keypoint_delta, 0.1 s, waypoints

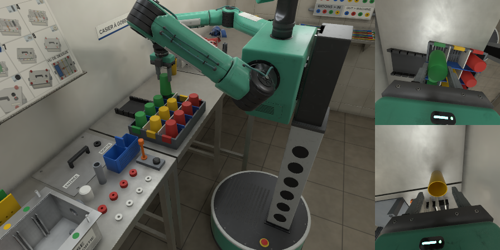R -127 633 1519, 9 98 18, -90 0 43, 74. L -136 598 1153, 1 100 -1, 90 -1 -43, 48. Base. Camera 1618, -2 61 79, 100 4 0

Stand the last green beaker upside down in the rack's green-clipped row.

R503518506 L500515497494501507509501500 B500500500
